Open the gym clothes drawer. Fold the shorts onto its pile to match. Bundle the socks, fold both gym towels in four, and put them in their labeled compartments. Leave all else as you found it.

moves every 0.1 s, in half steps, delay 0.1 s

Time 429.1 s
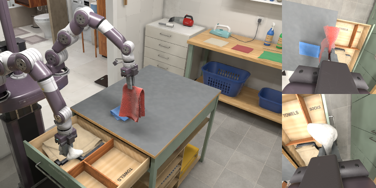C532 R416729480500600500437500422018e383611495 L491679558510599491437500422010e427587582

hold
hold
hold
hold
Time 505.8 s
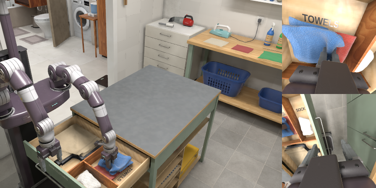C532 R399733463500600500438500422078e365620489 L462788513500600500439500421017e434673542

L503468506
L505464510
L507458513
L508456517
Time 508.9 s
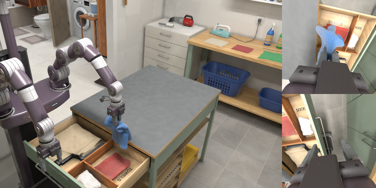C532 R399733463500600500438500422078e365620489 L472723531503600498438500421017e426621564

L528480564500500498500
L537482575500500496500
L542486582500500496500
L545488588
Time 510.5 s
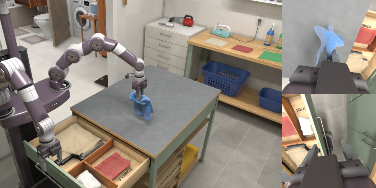C532 R399733463500600500438500422078e365620489 L506718593506600494439499421017e441627596

L487522485512500495500
L479530474512500495500
L475530468511500493500
L473526464513500493500
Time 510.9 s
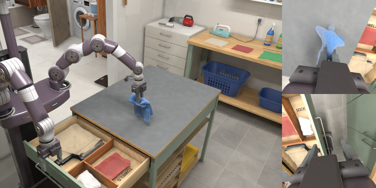C532 R399733463500600500438500422078e365620489 L504723591509600500439506421017e441627594

L470520463514500495500
L470522459512500495500
L472524458512500495500
L472528460510500495500
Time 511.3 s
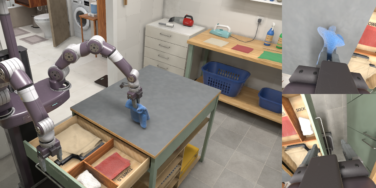C532 R399733463500600500438500422078e365620489 L499729583512599509440515422017e439627587

L472530460508500495500
L472534460508500495500
L472534462508500495500
L474536462508500495500
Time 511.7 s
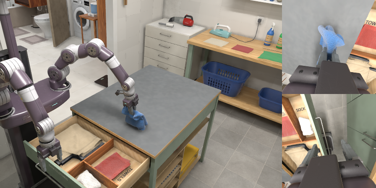C532 R399733463500600500438500422078e365620489 L493736575515598515440521423017e438629580

L475536464506500497500
L475536464
L475538466502500500500
L477538466
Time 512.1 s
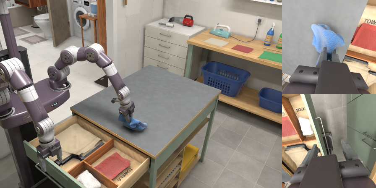C532 R399733463500600500438500422078e365620489 L488744567516597518441524423017e438634573

L477534468
L475530468500500502500
L471524467498500504500
L469520465494500505500
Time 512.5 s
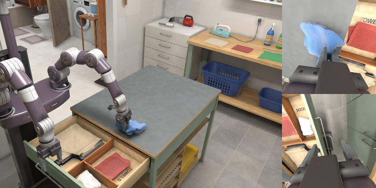C532 R399733463500600500438500422078e365620489 L484752560515597519441524423017e439639567

L469516465492502505500
L471516467491502507500
L475518474489500509500
L484520483487500509500
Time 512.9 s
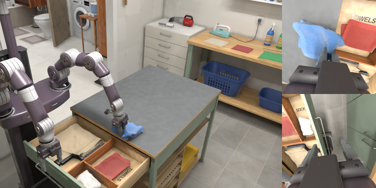C532 R399733463500600500438500422078e365620489 L478756552511598514439518423017e438641563

L491518491485500511500
L496514496485500511500
L498508502487500509500
Re500502500 L503504510e521502512
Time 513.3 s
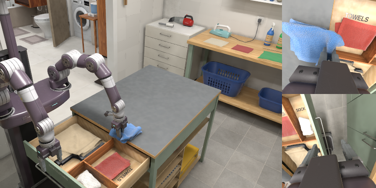C532 R399733463500600500438500422078e365620489 L476760550504600505439507421017e440644564

L510502517494500505500
L516502523
L514504523
L512504519498500502500
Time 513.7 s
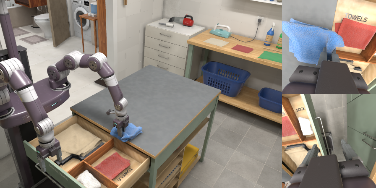C532 R399733463500600500438500422078e365621489 L478760552501600501439502421017e444644567

hold
hold
L498504504
hold
L498504504498500500510
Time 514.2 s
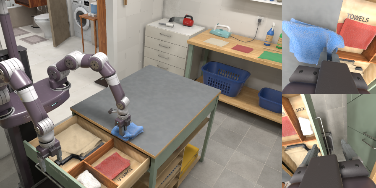C532 R399733463500600500438500422078e365621489 L479760554500600501439501421017e445644569

L498504502498500500504
L496502498500500500513
L494498497
L491498495500500500520
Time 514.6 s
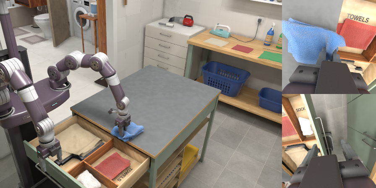C532 R399733463500600500438500422078e365621489 L479761554500600500439500421031e445644569

L493498495
L493498495500500500509
L494498497
L496498496
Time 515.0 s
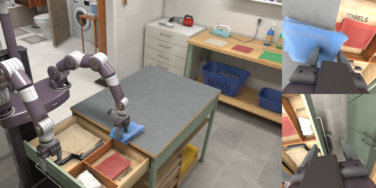C532 R399733463500600500438500422078e365620489 L478761553500600500439500421060e444644568

L498490498
L498482500
L498472500
L496466502
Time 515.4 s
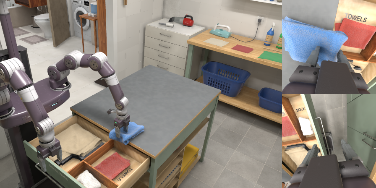C532 R399733463500600500438500422078e365620489 L478759552500600500439500421060e443643568

L498466500
L498474500
L498486500
hold
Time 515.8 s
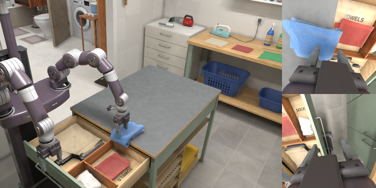C532 R399733463500600500438500422078e365620489 L478753552500600500439500421060e441638569

hold
hold
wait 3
R507500513506500495500 L500488504
R521502526511500491500 L501478508
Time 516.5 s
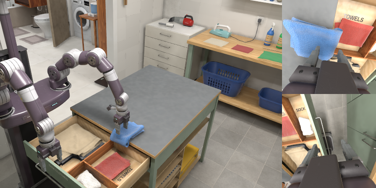C532 R399733463500600500438500422078e365620489 L478753552500600500439500421060e441638569

R534506539517500486500 L503468510
R541508548521500484496 L505464512
R545508554522500482500 L507460513
R547508556524498482500 L505462516
